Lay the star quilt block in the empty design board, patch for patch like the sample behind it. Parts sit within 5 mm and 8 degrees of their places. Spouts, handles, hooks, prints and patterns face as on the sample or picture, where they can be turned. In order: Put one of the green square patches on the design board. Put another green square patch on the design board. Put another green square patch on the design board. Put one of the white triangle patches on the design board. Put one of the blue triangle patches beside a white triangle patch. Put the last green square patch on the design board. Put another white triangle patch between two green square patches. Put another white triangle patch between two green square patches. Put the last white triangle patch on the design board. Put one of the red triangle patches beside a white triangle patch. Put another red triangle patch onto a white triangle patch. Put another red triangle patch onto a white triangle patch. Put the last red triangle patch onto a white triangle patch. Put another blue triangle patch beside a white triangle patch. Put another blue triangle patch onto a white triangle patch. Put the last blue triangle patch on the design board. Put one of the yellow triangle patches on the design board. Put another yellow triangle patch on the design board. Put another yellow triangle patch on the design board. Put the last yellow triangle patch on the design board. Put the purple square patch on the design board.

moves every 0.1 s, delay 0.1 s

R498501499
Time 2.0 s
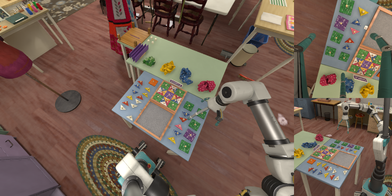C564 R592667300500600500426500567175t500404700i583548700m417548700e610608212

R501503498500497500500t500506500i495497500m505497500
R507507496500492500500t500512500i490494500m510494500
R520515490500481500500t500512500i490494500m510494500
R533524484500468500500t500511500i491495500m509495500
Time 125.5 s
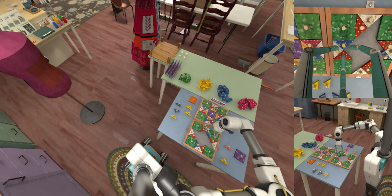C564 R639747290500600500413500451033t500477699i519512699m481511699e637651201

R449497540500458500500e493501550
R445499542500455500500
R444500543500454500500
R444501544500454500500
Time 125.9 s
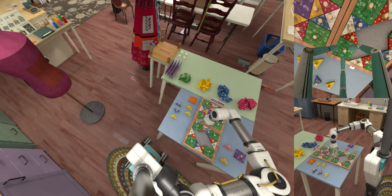C564 R621744304500600500449500414037t500475700i522513699m478512700e635649215

R444500544500455500500
R445500544500455500500
R445500543501455500500
R445501543501454500500e472509555
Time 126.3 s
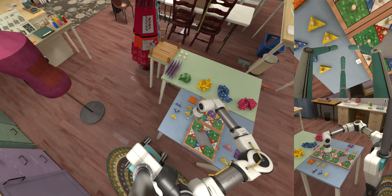C564 R602744319500600499502499400037t500475700i522513699m478512700e629650233

R445503542501455500500e469509553
R447506541500457500500
R455510534500463500500
R465513526500471500500
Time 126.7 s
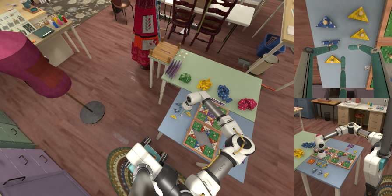C564 R584746334500600499553499415037t500475700i522513699m478512700e620652251

R479513515501482500500
R489510508
R496506502501497500500
hold
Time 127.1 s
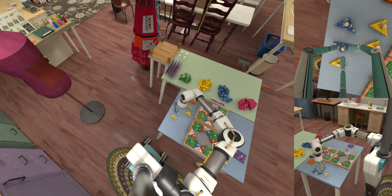C564 R578750339500600500569500428037t500475700i522513699m478512700e614655259

hold
hold
R498507499t500506500i496497501m506497500
R498513499t500512500i491495501m510494500
R498516499t500512500i490494500m511494500
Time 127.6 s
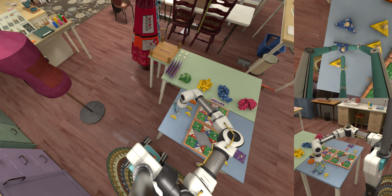C564 R578751339500600500570500428030t500479700i520511700m482511700e614656259

R499512500t500506500i495497500m505497500
R499508499t500503500i495497500m503498500
Rt500505499i494497498m506496498
Rt500502500i498499500m501499500
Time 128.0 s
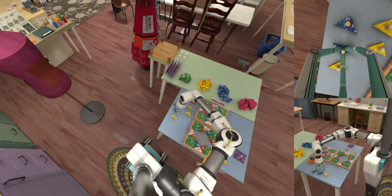C564 R578755339500600500570500428011t500488700i511506700m490506700e613659259

Rt500503499i496497498m504498498
Rt500505498i493496497m507496497
hold
Rt500505498
hold
R498501500
R498497500
R498490500
R500480498
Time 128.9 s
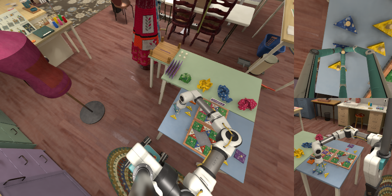C564 R577755339500600500570500428008t500490699i510506699m491505699e613659259

R502471495
R507469487
R514474477500501500500
R522483466500502500500
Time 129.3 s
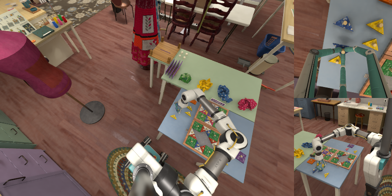C564 R579745336500600500570500428008t500490699i510506699m491505699e615654257

R528492458
R531497453499502500500
R532500451499502500500e525500456
R533500450499503500500e523500454
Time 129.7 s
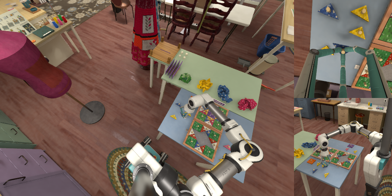C564 R589742322500600500568500427008t500490699i510506699m491505699e624651244

R533501450e521500452
R533500450499502500500e518500451
R533500451499502500500
R531502453500503500500
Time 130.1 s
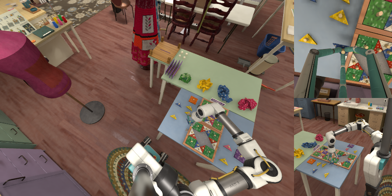C564 R601742305500600500566500425008t500490699i510506699m491505699e632649225

R529507455
R524512463499502500500
R517516473
R510517484
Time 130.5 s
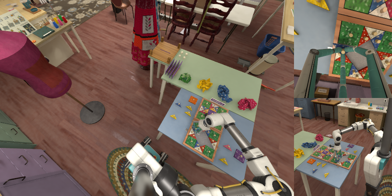C564 R611745291500600500564501423008t500490699i510506699m491505699e636650208

R504516493
R500511498
hold
R498502500
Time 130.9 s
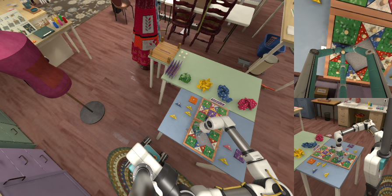C564 R613749289500600500564500423008t500490699i510506699m491505699e637652205

hold
hold
R498505500
R498508501
R497510502
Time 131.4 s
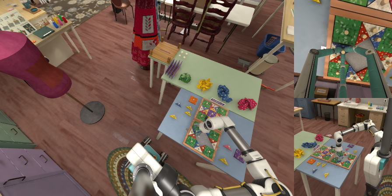C564 R613750289500600500564500423008t500490699i510506699m491505699e637653205

R496508503
R496506502
hold
hold
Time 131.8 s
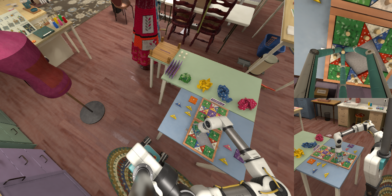C564 R613753289500600500564500423008t500490699i510506699m491505699e637654206

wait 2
R498501499t500504499i496497499m505498499
Rt500501500i498499500m502499500
R498500499t500499500i501500500m499500500
R498498499t500499500i501501500m499501500
R498492500500499500500t500498500i502501500m498501500
R497485502t500498500i502501500m498501500
R494480510501497500500t500494500i505503500m495503500
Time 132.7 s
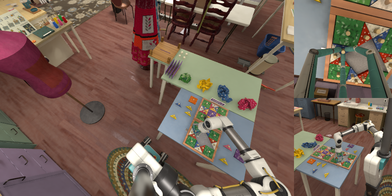C564 R613753289500600500564500423012t500488699i511506699m490506700e637654206

R491479520500494499500t500489500i509505500m490506500
R486484533500490499500t500490500i508505500m491505500e494494538
R481491545500487500500t500494500
R477497552500485500500
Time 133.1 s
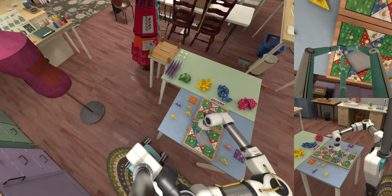C564 R610745295500600500569500427033t500477699i520511700m481511700e636651212

R476499556500484500500m499501500
R475500556500483500500
R476500557501483500500
R476501556501483500500
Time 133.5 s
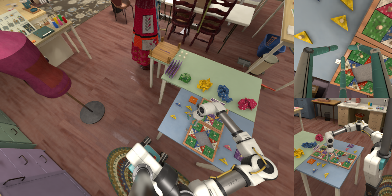C564 R603744314500600499581500442037t500475699i521513700m478513700e630651230

R476500556501484499500
R475500556501484499500
R475501556501484499500
R476503555501483500500
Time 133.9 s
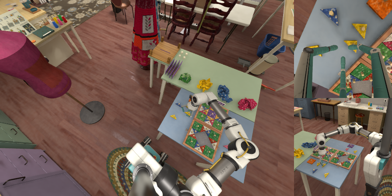C564 R596744331500600500590500457037t500475699i521513700m478513700e621653249

R477506553501484500500
R480510545501487500500
R484513534501490499500
R490512520501494499500
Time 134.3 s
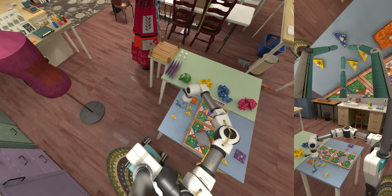C564 R588746351500600499597500477037t500475699i521513700m478513700e608657264

R495510509
R498506502501499500500
hold
hold
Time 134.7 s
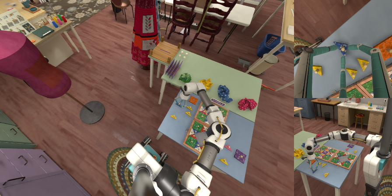C564 R586750357500600500598500482037t500475699i521513700m478513700e603660269

hold
R498507499t500505500i495497500m505497500
R498513499t500511500i490494500m510494500
R498515499t500512500i490494500m510494500
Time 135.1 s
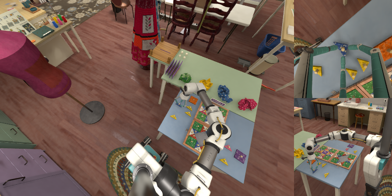C564 R586750357500600500598500483035t500476699i520512700m479512700e603660268

R498512499t500502499i497498499m503498499
R498507499t500505498i492496497m508495497
R498504499t500500501i499500500m500499500
Rt500504500i496497499m504497499
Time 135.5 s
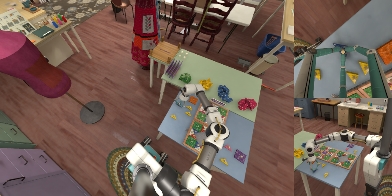C564 R586754357500600500598500483013t500486698i511506698m489506698e602663269

Rt500504499i495497499m505498499
Rt500505498i494497498m506497498
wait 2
R499493499
R499485498t500503499
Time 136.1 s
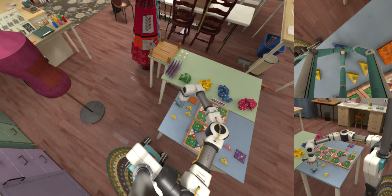C564 R586755357500600500598500483009t500489699i509505698m491505698e602663269

R501474496
R503469490
R509471479499499500500e513484489
R516478467
